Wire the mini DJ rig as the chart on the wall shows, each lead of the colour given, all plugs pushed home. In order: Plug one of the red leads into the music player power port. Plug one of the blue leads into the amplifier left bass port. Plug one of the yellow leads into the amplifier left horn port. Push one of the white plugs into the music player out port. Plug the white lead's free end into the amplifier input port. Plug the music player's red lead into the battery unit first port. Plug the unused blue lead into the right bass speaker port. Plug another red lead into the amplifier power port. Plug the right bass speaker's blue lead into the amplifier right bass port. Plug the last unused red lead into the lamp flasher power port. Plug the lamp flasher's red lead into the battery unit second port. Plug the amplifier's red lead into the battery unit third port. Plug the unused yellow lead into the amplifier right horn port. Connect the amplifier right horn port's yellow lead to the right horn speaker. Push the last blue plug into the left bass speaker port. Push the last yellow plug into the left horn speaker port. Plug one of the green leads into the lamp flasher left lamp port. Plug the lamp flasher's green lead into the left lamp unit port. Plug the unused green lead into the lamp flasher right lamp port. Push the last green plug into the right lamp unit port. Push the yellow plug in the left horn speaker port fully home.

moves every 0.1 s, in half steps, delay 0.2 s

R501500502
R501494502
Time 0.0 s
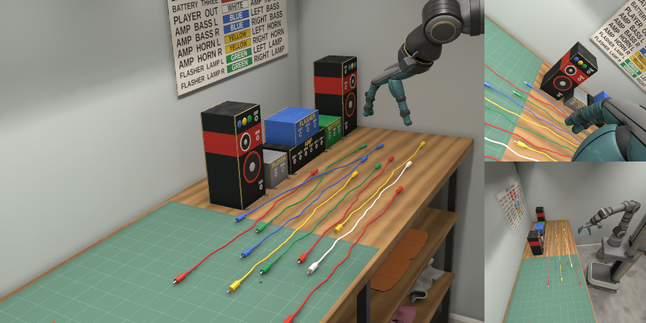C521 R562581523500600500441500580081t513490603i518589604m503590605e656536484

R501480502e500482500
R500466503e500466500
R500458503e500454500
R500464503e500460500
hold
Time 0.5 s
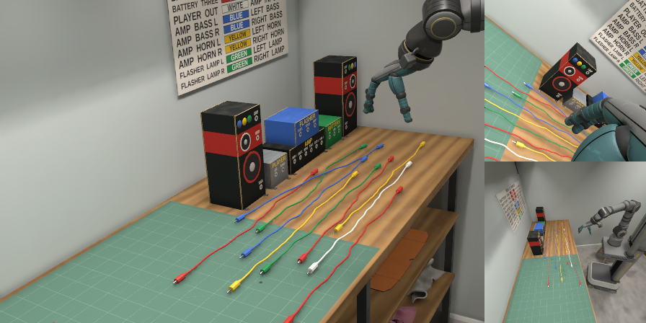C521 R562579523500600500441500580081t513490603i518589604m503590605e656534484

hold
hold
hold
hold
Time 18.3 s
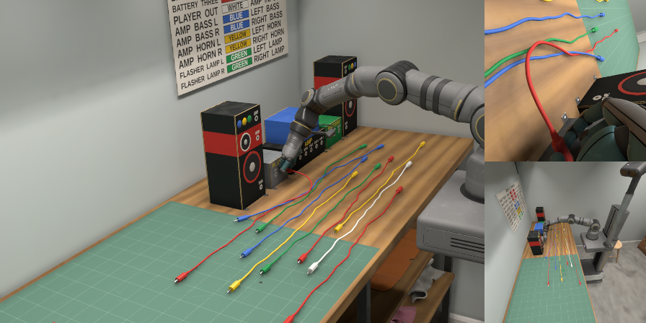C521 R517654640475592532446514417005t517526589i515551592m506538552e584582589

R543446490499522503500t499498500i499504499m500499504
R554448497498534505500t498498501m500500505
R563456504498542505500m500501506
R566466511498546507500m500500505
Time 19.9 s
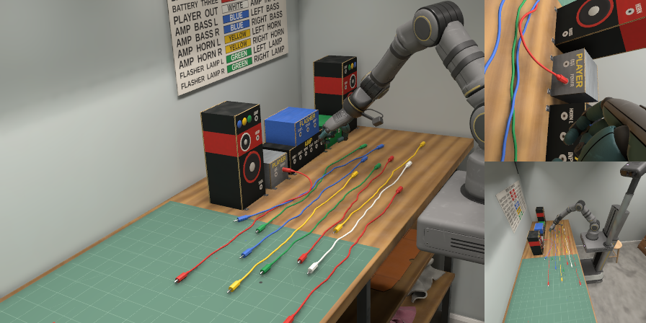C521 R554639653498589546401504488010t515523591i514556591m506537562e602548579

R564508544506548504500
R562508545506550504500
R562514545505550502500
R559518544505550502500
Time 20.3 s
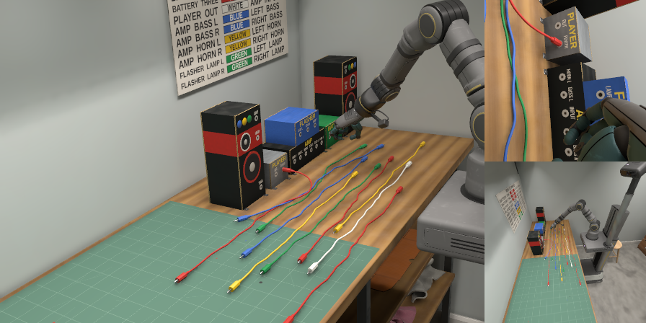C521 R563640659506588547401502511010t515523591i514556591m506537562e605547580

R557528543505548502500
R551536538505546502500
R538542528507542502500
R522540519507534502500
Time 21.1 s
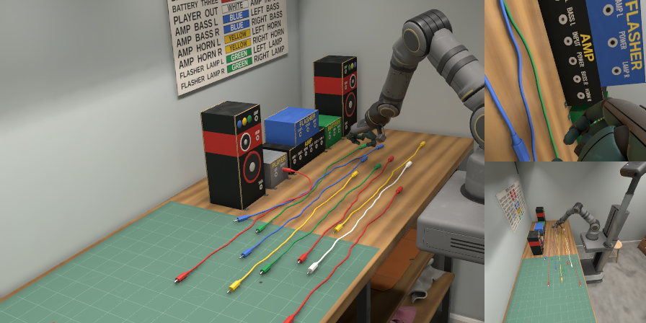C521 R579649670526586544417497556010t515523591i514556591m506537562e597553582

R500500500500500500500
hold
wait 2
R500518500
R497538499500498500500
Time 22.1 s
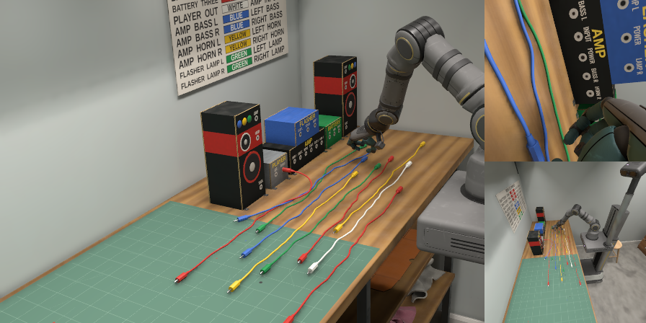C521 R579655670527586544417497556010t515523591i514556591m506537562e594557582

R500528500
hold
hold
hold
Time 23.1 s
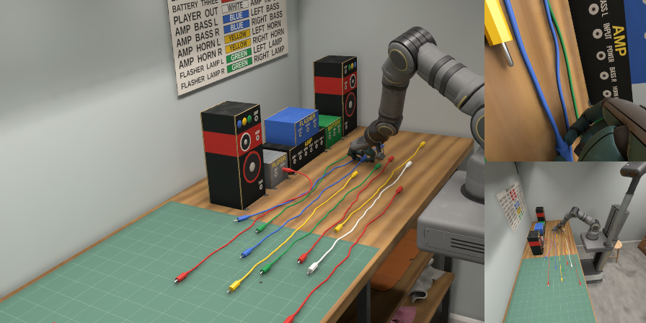C521 R578662670526586545417496555006t514527590i515554592m506537562e590563585

Rt501496500i501495500
Rt501497500i500499500
Rt500501499i500498499m500500499
Rt501506498i501495497m500500497
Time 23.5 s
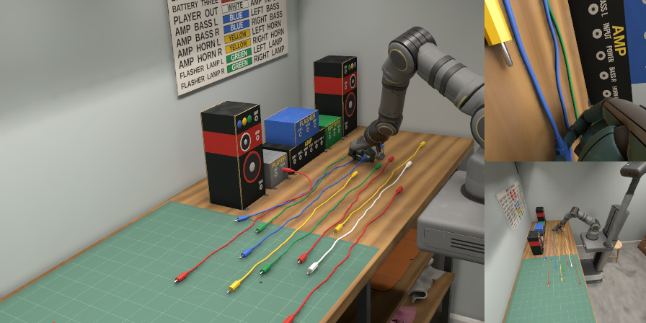C521 R578662670526586545417496555004t514526590i515550592m506537562e590563585

Rt501507498i501493497
Rm500500497
Rt501506498m500500497
R500500500
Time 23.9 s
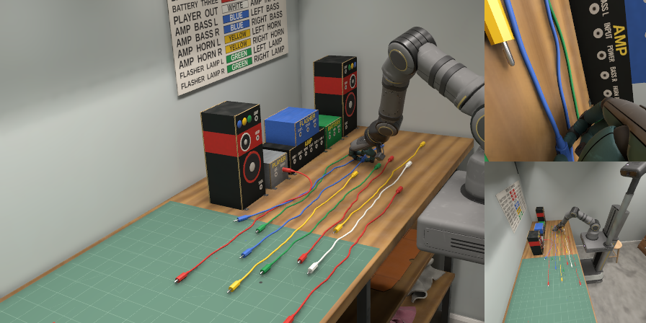C521 R578662670526586545417496556002t514528589i515549590m506537560e590563585

R499494498t501507498i501494498m500500497
R499482498
R499468496t501506498m500500497
R496454495t501503499i501496498
R495444493t501502499i501497498
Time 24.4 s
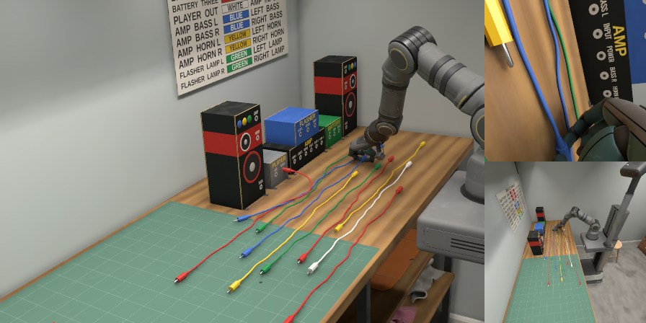C521 R578662669526586544417497556002t514528590i515549591m506537556e590562584

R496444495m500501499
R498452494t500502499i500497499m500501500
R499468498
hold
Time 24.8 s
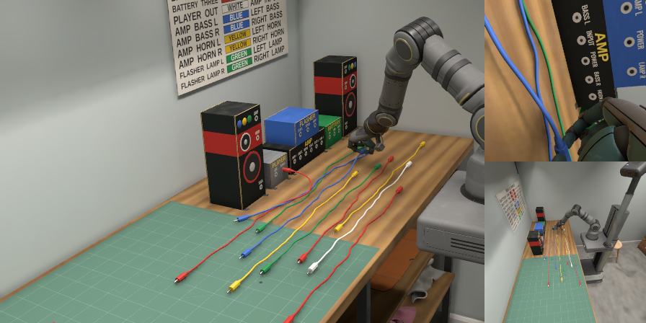C521 R578654668526586545417497555002t515528590i516548591m506537554e593556582

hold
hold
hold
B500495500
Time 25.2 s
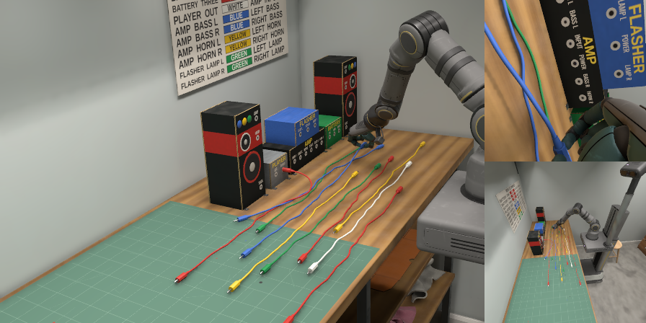C521 R578650668526586544417497556003t515527590i515548591m506538554e595553580

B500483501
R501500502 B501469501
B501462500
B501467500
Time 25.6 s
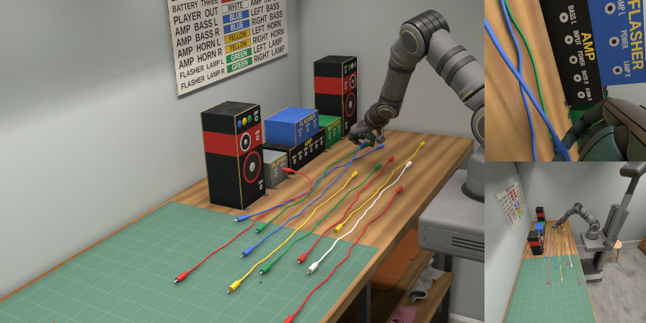C521 R579650671526585545417497555003t515527590i515548591m506538554e597553583

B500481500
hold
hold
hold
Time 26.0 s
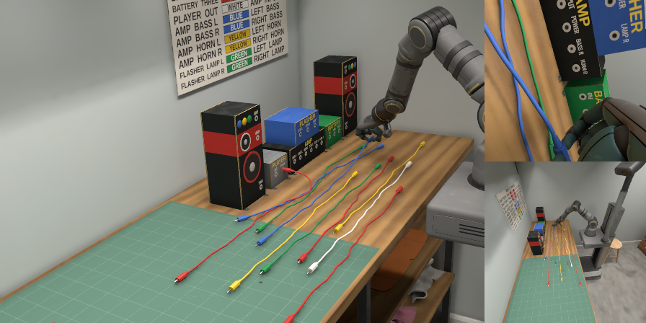C521 R586650682526586544417497555003t515527590i515548591m506538554e603553593

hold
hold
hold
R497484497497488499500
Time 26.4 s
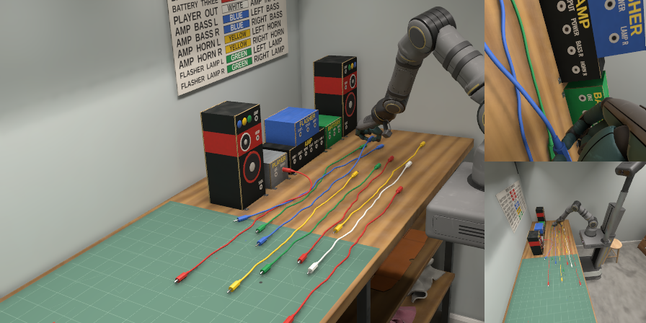C521 R586650681526586544417497555003t515527590i515548591m506538554e603553593

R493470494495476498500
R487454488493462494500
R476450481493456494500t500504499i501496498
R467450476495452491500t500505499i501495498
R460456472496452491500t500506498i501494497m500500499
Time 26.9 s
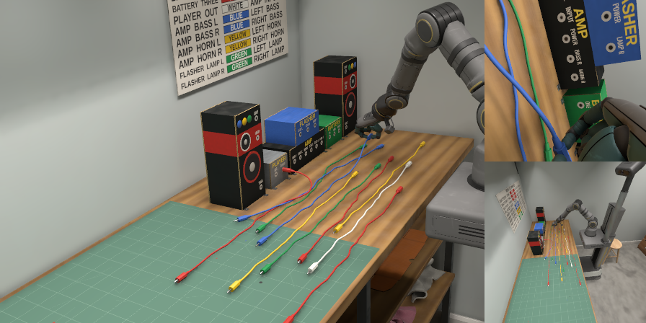C521 R585647680523586545412499547003t515527590i515548591m506538554e610550594

R456466468496450491500
R452476464495450491500
R452484463494450489500t501503498i501496498
R451490461496452489500
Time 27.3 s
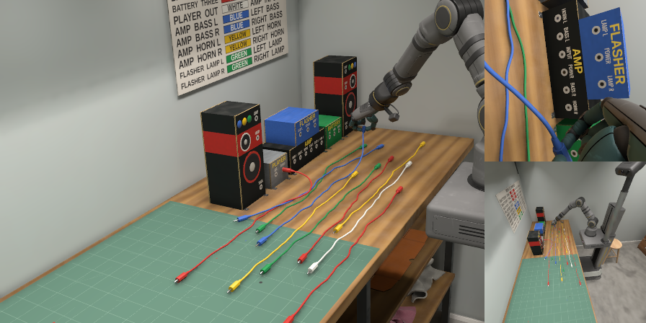C521 R578639676515586548403504522002t514528590i515548592m506538554e619546594

R449494461496452489500m500500501
R449496461498452488500t500504499
R447500462498450490500
R447504462498450490500
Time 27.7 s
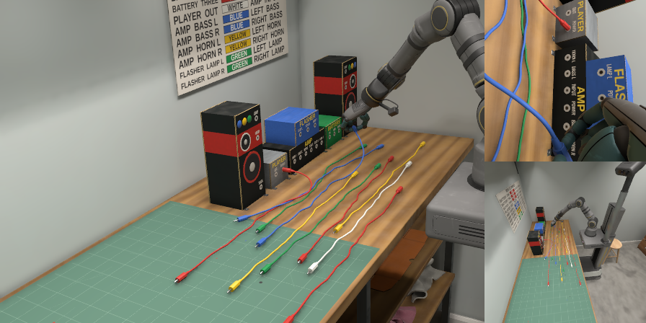C521 R570637670507587549401510496003t515527590i516548592m506538553e616546592

R448508464498450490500
R448512464500452489500
R447516467502452489500
R448520468503452490500
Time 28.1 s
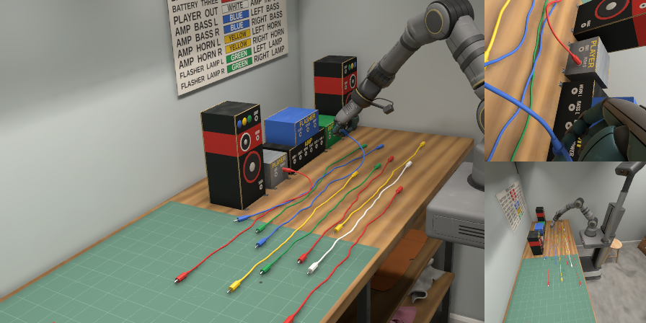C521 R562638664498587549406516469003t514528590i516548592m506538554e612547593

R446524471503450490500
R448528475503450490500t501504498
R449532479503450490500
R451536482505452492500t501505498
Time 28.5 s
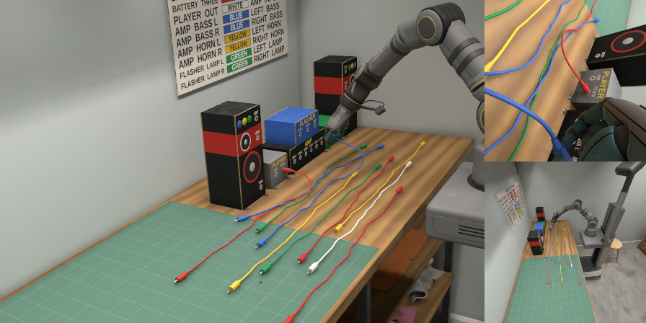C521 R553640659490587548419521446003t514528590i516548592m506538554e608551594

R452540492505454492500i501495498m500500499
R454540498506458493500t501506497i501494497
R462536506504470494500t501507497
R471528509t501508496i501493496
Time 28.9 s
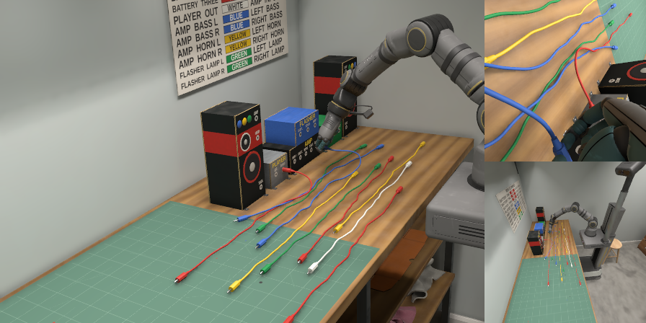C521 R545646656482587547437527427003t514528590i516548592m506538554e603558597

R481518507
Rm500500499
Rt501506497i500495497
Rt501504498i500497498
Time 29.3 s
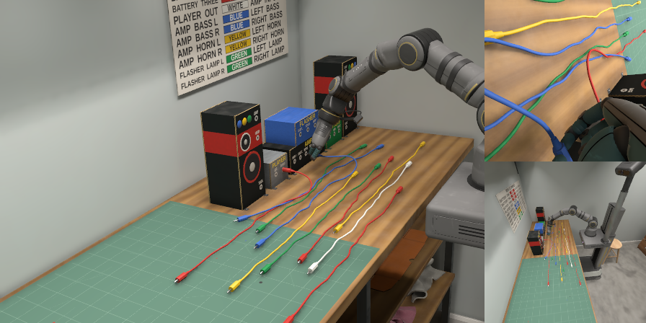C521 R539651657478586545448529420002t514528590i516548592m506538553e599566600

Rm500500501
Rt501504499
Rm500500502
R499502503499504498500
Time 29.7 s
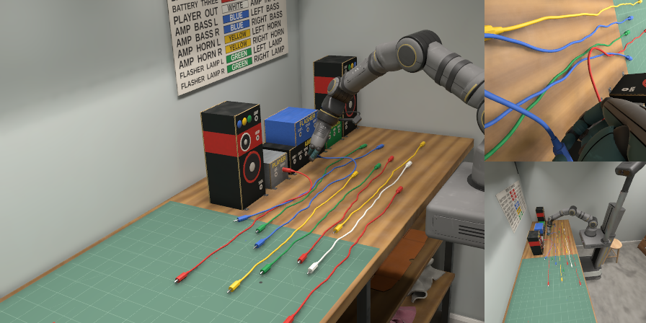C521 R539652657478586546448529420002t514528590i515548592m506538553e598566600

R492510507497510497500
R486514509496512495500
R483516511496512495500
R485512510
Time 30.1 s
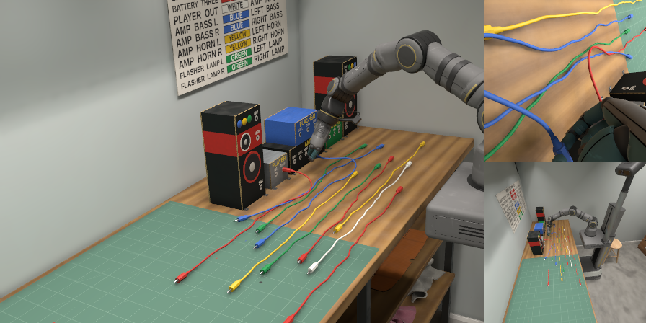C521 R539652657480587546447529420002t514528590i515548592m506538554e598567600

R488506507
R491502505499502498500
R493500505
R492500507
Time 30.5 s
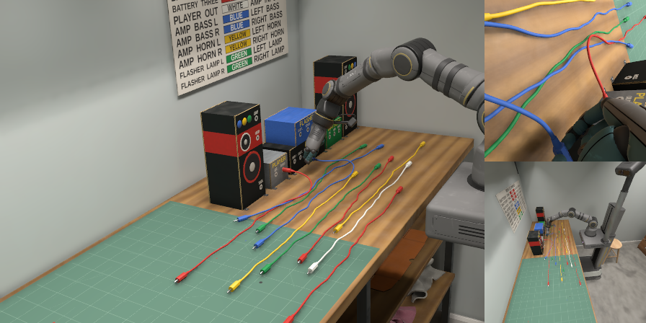C521 R536654659484588545444529423002t514528590i515548592m506538554e596571601

R492498507
R491498505
hold
Rt500504498i501496498
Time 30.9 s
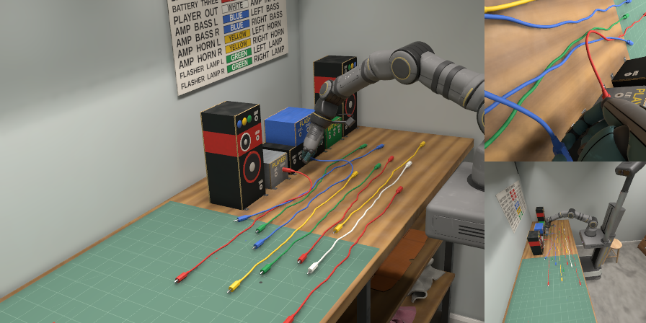C521 R535654660485588545444529423002t515528590i515548592m506538554e595573601

Rt500505498i501495498m500500499
Rt500506497i501494497
Rt500507497i501493497
Rt500509496i502491496
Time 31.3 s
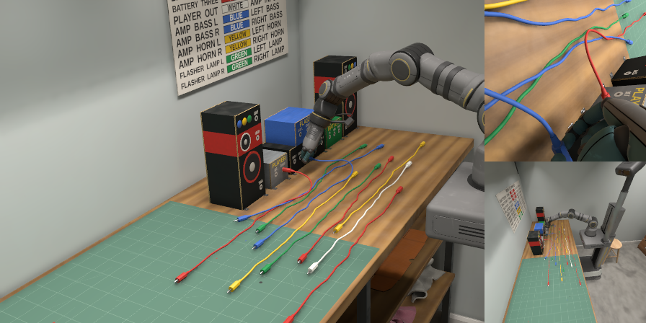C521 R535654660485588545444529423002t516528590i516548592m506538554e595574601

R495498504t500513493i502487493
R493500505i502487492
Rt500510495i500490494m500500499
Rt501509496i500492495
